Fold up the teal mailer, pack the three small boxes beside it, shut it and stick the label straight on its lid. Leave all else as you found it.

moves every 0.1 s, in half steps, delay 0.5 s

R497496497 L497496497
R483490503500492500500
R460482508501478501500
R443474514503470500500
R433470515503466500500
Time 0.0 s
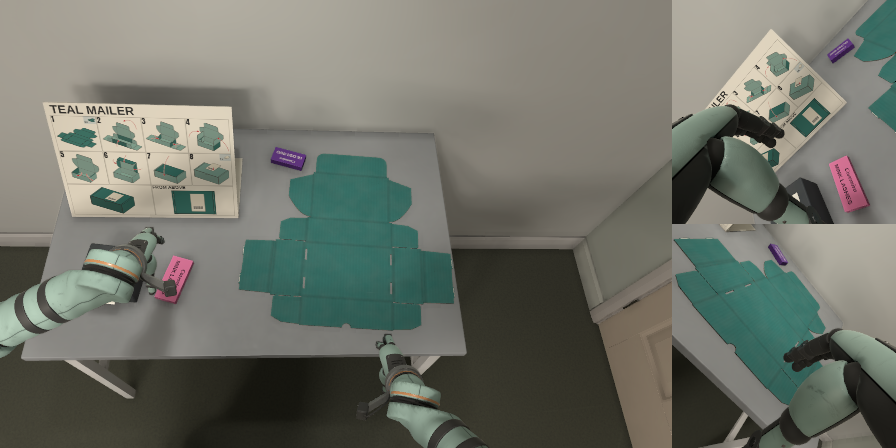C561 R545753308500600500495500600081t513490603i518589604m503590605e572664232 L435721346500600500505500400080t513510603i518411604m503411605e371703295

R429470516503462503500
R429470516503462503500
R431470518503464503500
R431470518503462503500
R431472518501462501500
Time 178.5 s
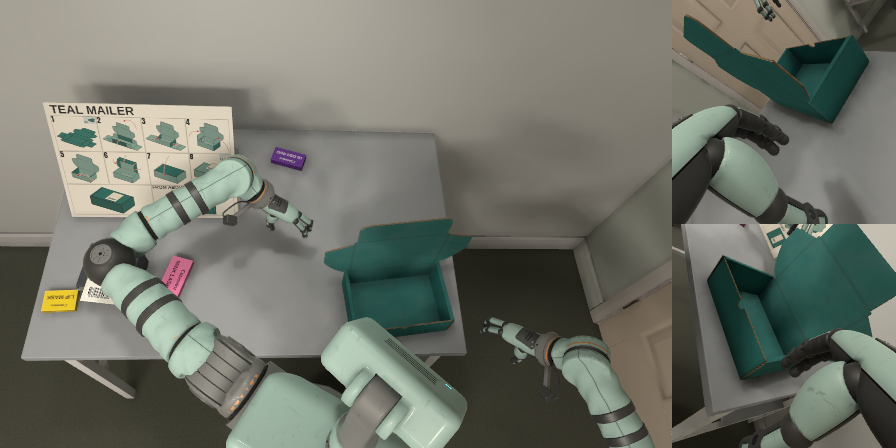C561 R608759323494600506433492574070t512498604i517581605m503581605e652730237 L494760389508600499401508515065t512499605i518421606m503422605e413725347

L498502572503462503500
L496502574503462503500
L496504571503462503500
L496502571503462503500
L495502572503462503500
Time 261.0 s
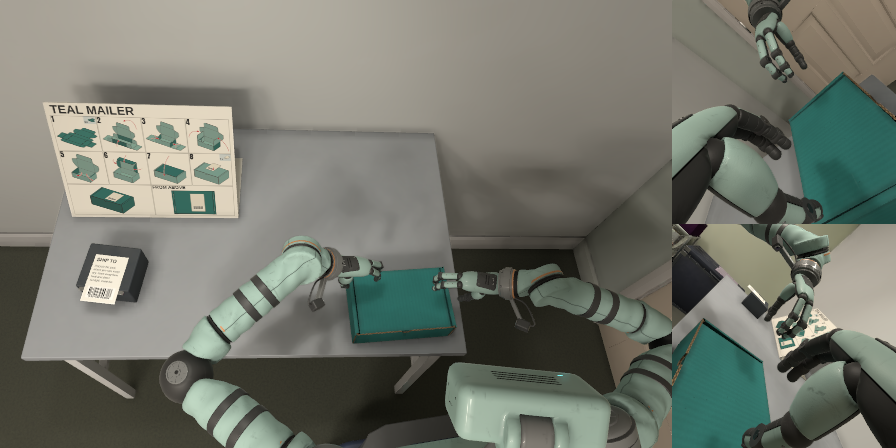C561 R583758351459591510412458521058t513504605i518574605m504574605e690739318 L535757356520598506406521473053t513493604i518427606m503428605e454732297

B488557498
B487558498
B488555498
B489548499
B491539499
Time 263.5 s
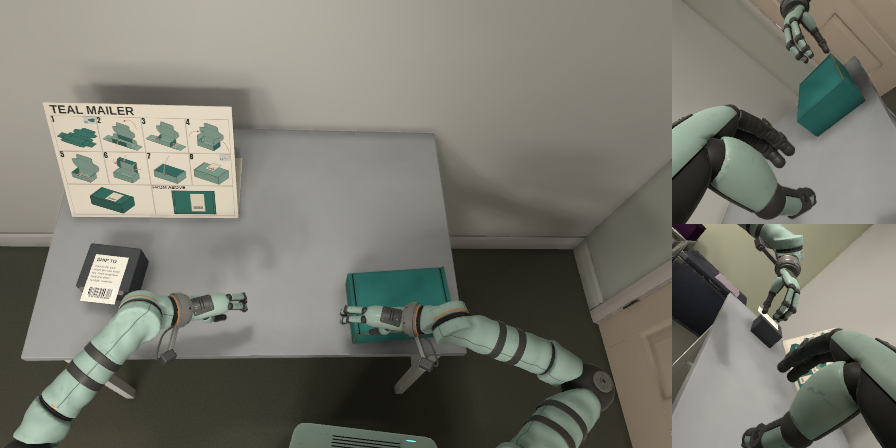C561 R533757331459591511412458523058t513504605i518574605m504574605e639739297 L464758337533592520416538462031t513482604i518437606m503440605e394734261

L394506495514474478500t500501500m500499500e534596466
L393508496516474476500i500499500e540590481
L395508496516474476500e540576495
L398508496514474478500e541566508
L401508496514474478500e542558520
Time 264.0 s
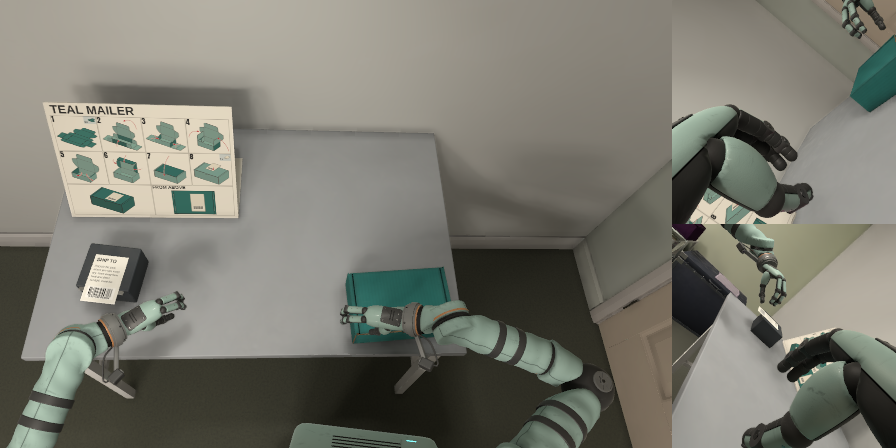C561 R533757331459591511412458523058t513504605i518574605m504574605e639739297 L435759337545579542437561452024t513479604i518443605m503442605e391744239

L407514496516474476500e541552530
L425534498516474476500e548554532
L449552499514476478500e551554529
L475556500513480482500
L494550500509486486500
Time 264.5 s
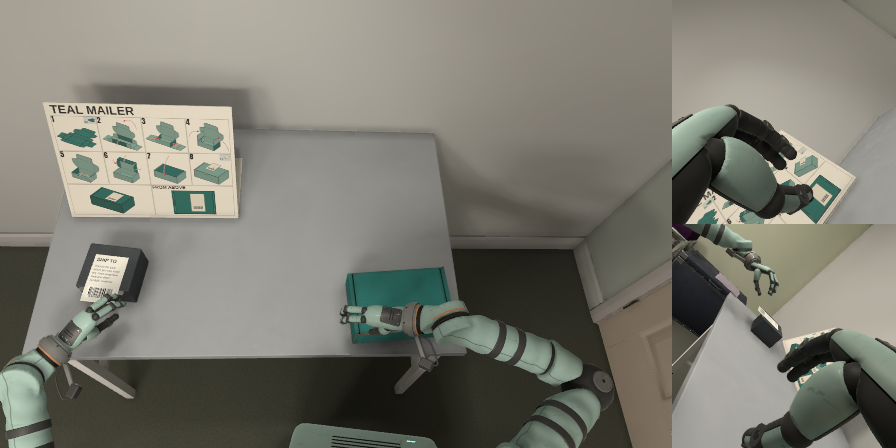C561 R533757331459591511412458523058t513504605i518574605m504574605e639739297 L405761337548561564466579450026t513480604i518441605m503441605e401766233

L503530500504492493500
hold
hold
hold
hold
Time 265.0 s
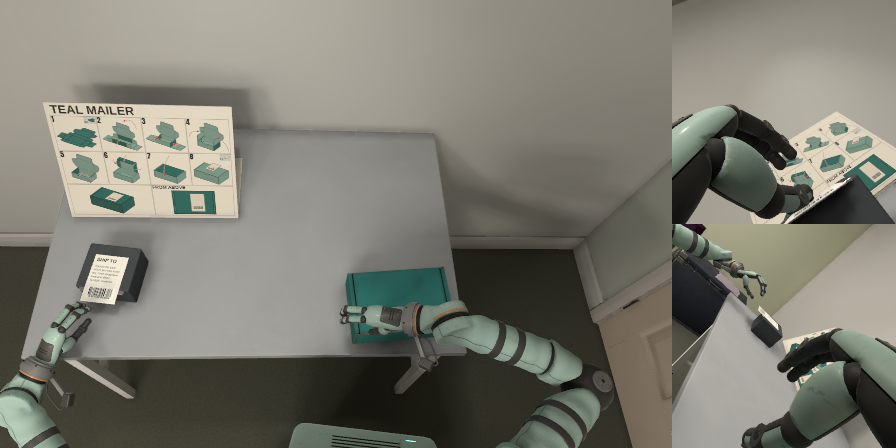C561 R533757331459591511412458523058t513504605i518574605m504574605e639739297 L389773337543542580493590457026t513480604i518441605m503441605e414780239

hold
L503494497
hold
L501496499
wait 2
L503504514
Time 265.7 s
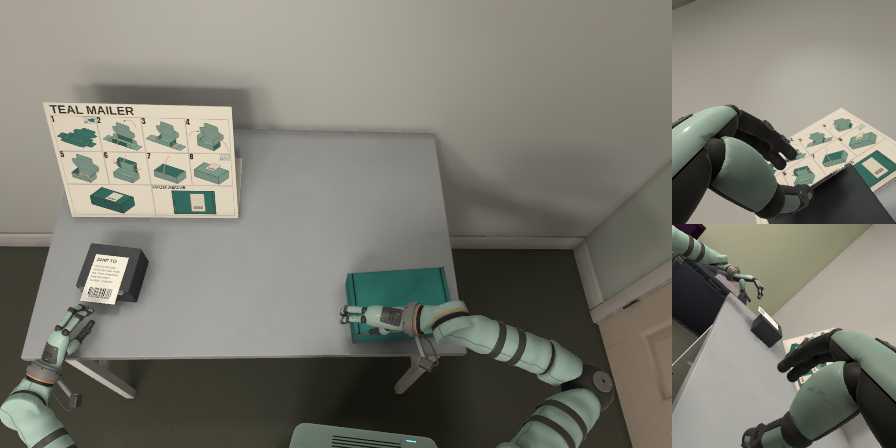C561 R533757331459591511412458523058t513504605i518574605m504574605e639739297 L389775337542540582496590458026t513480604i518441605m503441605e417783239

L504512527
L505512534
L505506537
L504500533
L504496524
L503494511
L501496501
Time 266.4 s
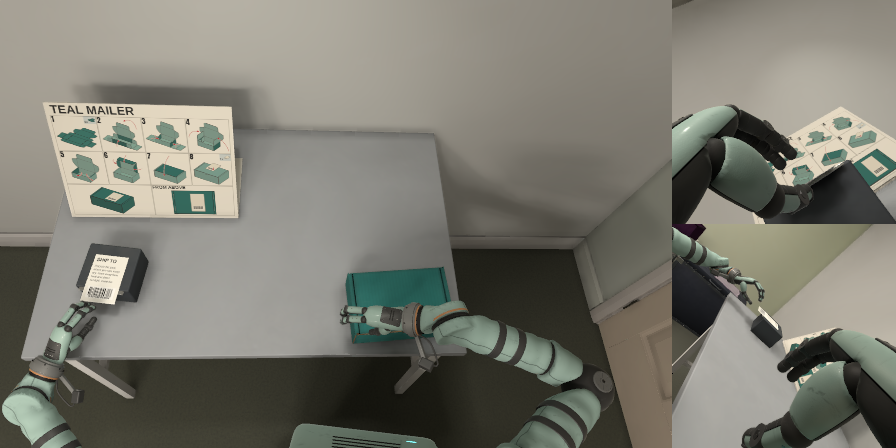C561 R533757331459591511412458523058t513504605i518574605m504574605e639739297 L390777340542540582496591458026t513480604i518441605m503441605e417782242

hold
hold
Lt500496500i500506500m500505500
hold
Li500506500m500505500
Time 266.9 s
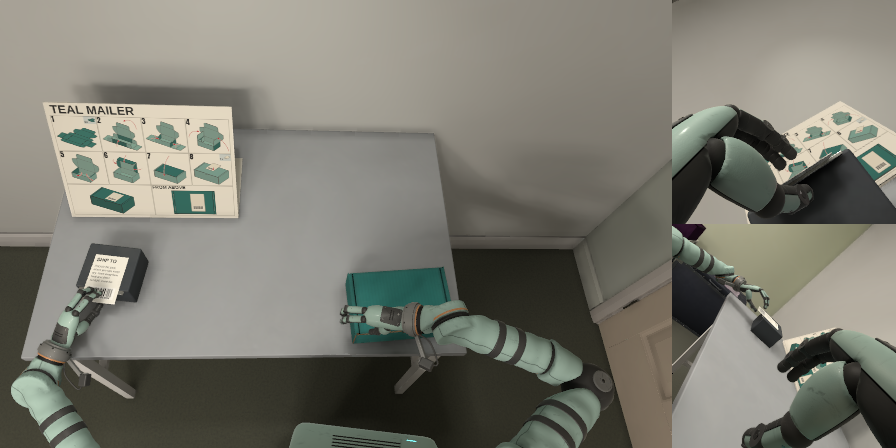C561 R533757331459591511412458523058t513504605i518574605m504574605e639739297 L391778348542540582496591458026t513480604i518441605m503441605e417781250

Lt500497501i500506500m500505500
Lt500497501i500506500m500505500
Lt500496500i500506500m500505500
Lt500494500i500506500m500506500
Lt500494500i500506500m500506500
Lt500495500m500506500
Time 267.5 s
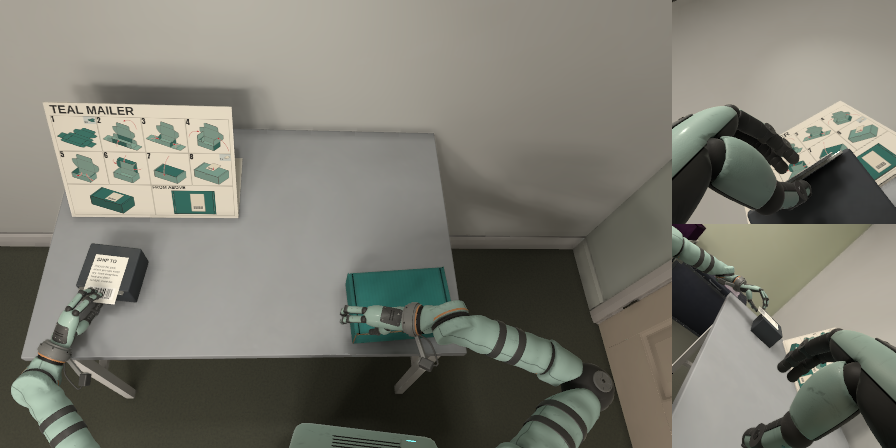C561 R533757331459591511412458523058t513504605i518574605m504574605e639739297 L391778348542540582496590458017t513476604i518447606m503446605e417781250

Lt500494499
Lt500497499i500503499m500501499
Lt500493498i499505498m500502498
Lt501490496i499507497m501504497
Lt501488496i499508497m501505498
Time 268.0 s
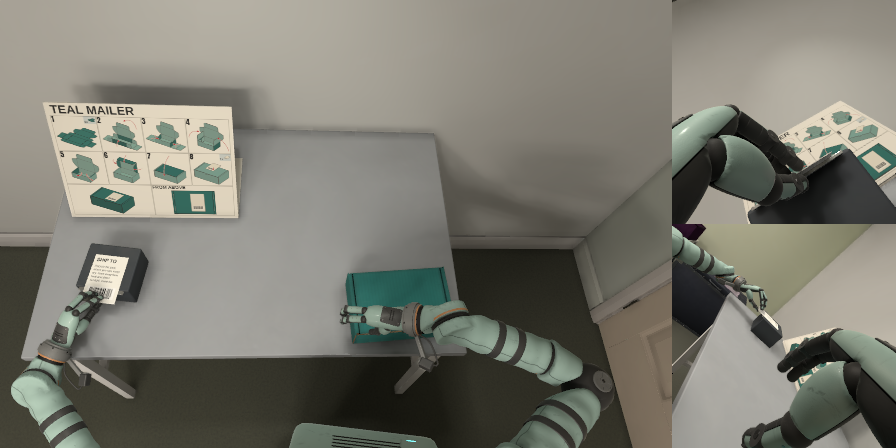C561 R533757331459591511412458523058t513504605i518574605m504574605e639739297 L391778348542540582496590458002t513470605i518456606m503454606e417781250

Lt501489496
Lm500505498
L501496499
L501490499
L501480499
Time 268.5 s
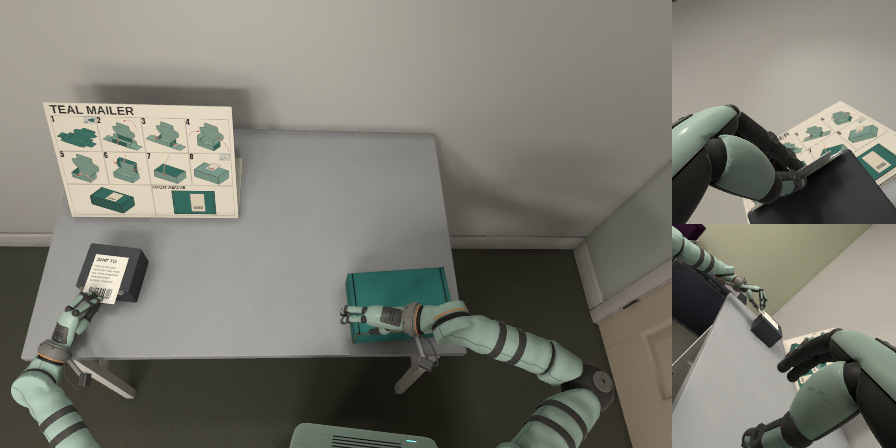C561 R533757331459591511412458523058t513504605i518574605m504574605e639739297 L391778348542540582496591458000t513468604i518458605m504455605e417781250

L501468499
L500454497
L500438494
L500428494
L503428497
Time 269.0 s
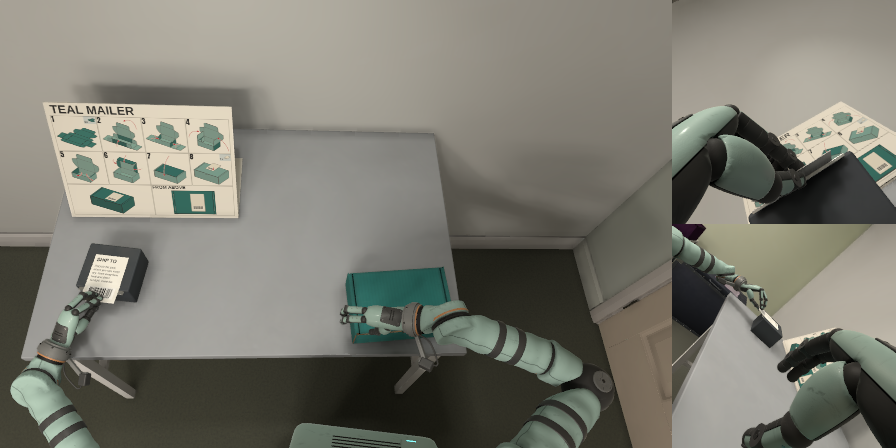C561 R533757331459591511412458523058t513504605i518574605m504574605e639739297 L391777348542540582496590458000t513467604i518458605m504456605e417781250

L503434500501500499500
L503458500
hold
hold
hold
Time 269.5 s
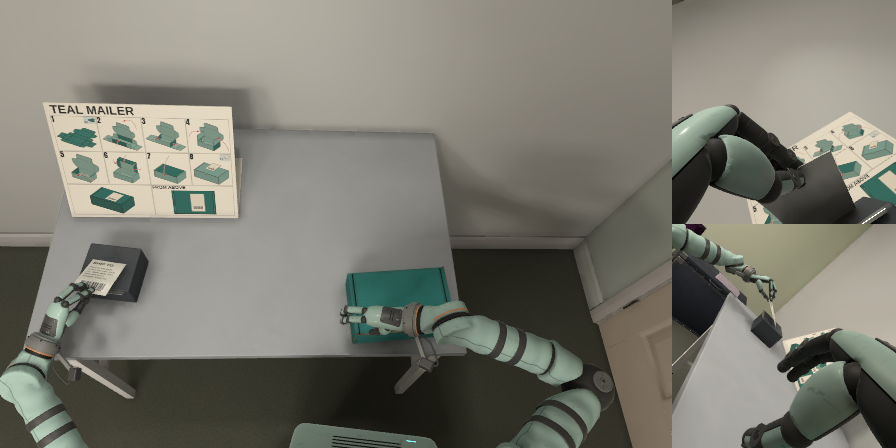C561 R533757331459591511412458523058t513504605i518574605m504574605e639739297 L390762348542541581496590457000t513467604i518458605m504457605e414778247

hold
Le496494499
Le487488490
Le482486487
R510498504500500497500t500504500i500495500m500495500 L517496497e489494483
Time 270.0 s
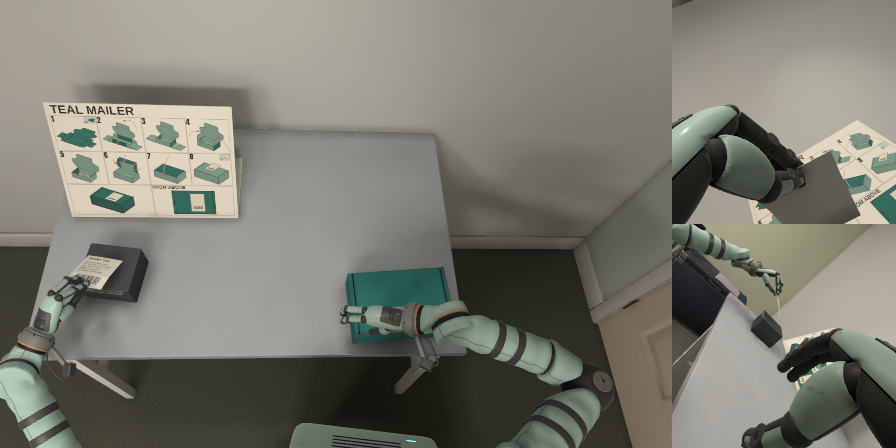C561 R533757331459591511412458523058t513504605i518574605m504574605e639739297 L391756348542540582496590458000t513467604i518458605m504457605e411776247

R524500519499498493500t500509500i500490500m500489500 L551496498500498500500e507512476
R542502534499494490500t500510500i500490500m500493500 L579496498e520524472
R559502546497492486500t499508500i500495500m500495500 L591496498501498499500e522526473
R567504552497492483500t499503500i500498500m500497500 L595496500501496499500e521524476
R569506556499492482500t500499500m499500500 L599496498500496497500
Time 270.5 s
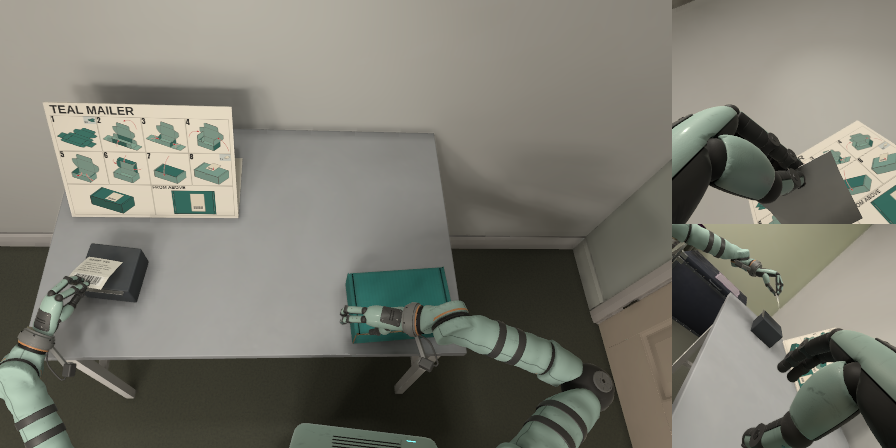C561 R534758331459591510412458523057t513504605i518574605m504574605e639739297 L391756348542540582496591458000t513467604i518458605m504457605e409774245

R570504557497494480500t500503500i500496500m500498500 L600496497500498497500
R570504557497494480500t500502500i500499500m500499500 L600498497501498499500
R570506557499492479500t500505499i500497500 L600496500501498499500
R570506557499492479500t500501500i500501500 L605494501500498497500
R564504554497492480500 L606492500e398378524
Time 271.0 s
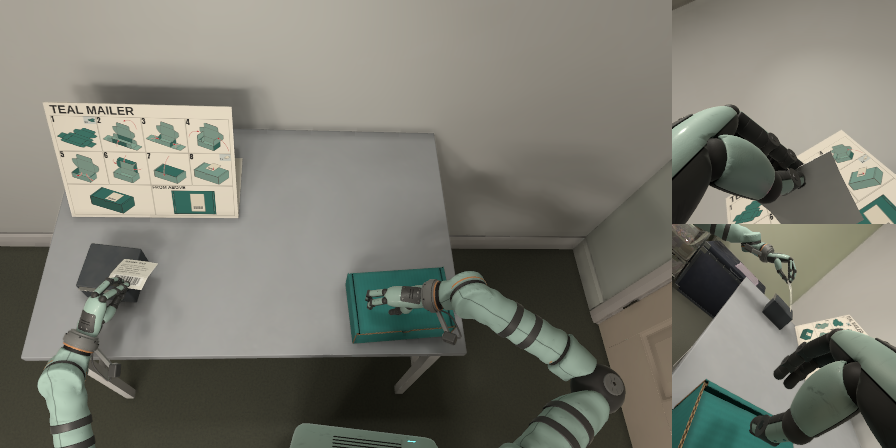C561 R548759343471595506406470518038t513514605i518564605m504564605e642734296 L414755348539540583499591458000t513467604i518458605m504457605e413780236

R555504547497494483500 L599496495501498499500e430398549
R546504539499496484500t500499500i500501500 L595502497499496499500e478458561
R538502530499496487500 L596498498499496499500e506498564
R527500519500498492500 L599496498499496499500e525520565
R511498506 L599496498e540534564
